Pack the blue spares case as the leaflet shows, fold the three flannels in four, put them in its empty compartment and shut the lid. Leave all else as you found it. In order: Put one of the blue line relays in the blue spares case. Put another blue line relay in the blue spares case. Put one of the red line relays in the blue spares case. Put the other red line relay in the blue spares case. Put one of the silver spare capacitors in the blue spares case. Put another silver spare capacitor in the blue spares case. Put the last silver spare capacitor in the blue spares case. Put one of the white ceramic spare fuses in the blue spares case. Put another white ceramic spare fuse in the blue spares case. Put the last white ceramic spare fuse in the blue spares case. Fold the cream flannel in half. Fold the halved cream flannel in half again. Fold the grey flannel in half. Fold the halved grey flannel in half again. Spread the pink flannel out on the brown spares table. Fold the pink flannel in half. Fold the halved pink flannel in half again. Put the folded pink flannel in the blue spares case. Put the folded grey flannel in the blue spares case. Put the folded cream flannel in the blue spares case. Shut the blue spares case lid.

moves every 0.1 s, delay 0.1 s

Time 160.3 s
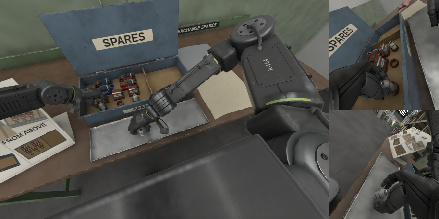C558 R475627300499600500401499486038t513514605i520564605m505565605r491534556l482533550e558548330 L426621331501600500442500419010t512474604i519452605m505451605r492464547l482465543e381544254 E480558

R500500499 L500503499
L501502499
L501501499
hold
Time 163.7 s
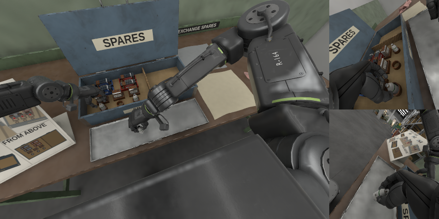C558 R475618300499600500401499486010t513528604i520550605m506551605r492535548l482535543e559540330 L426616331501600500442501419030t512483604i519439605m505440605r492467555l482467550e380544252 E480558

R495457508500498500500m499493497r500501499e498455488 L501465496
R489467518500497500500t501514495e498472492 L500466491500499500500
R483479528500496500500t501515495i499493497m499492497e497493498 L499471483501498500500
R479489536500495500500e494509503 L498476476502498499500e492489474
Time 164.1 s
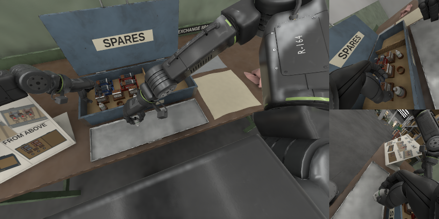C558 R472605305499600500401499483010t513528604i520550605m505551605r492536547l482535543e558525326 L426604329501600500443501418030t512483604i519439605m505440605r492467555l482467550e378539247 E480558

R476494539500495500500 L497479472502498499500
R476496540500495500500 L497479470502498499500
R476496540500495500500 L497480469502498499500
R476496540500495501500 L499481468502498499500
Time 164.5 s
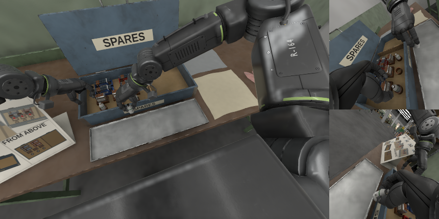C558 R465603317500600500402500478010t513528604i520550605m505551605r492536547l482535543e556529328 L425598321502600503445503417030t512483604i519439605m505440605r492467555l482467550e376536239 E480558

R476496540500495501500 L501484467502498499500
R474501537501495501500e476523505 L504487466
R472508533501495500500e467524504 L506490465501499499500
R471515525501495500500e465523502 L507493467501500499500
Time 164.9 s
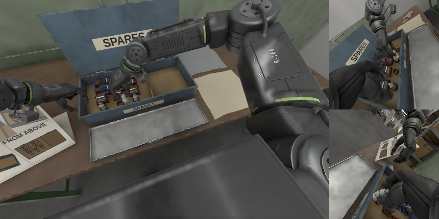C558 R456602330499600499404499472010t513528604i520550605m505551605r492536547l482535543e551538330 L425592310503600505446506416030t512483604i519439605m505440605r492467555l482467550e374537227 E480558

R472519517501496500500 L507494470501500499500
R477519511501497501500 L506496476501500499500
R483515507501498501500 L505496481
R489511504 L504497487
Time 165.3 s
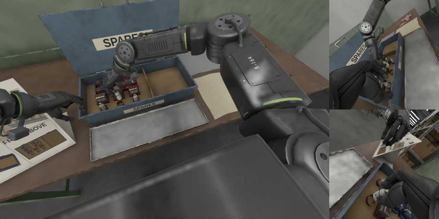C558 R448608336500600499405500468010t513528604i520550605m505551605r492536547l482535543e540546331 L427591301504600507447508416030t512483604i519439605m505440605r492467555l482467550e373541217 E480558

hold
hold
hold
hold
R501501499
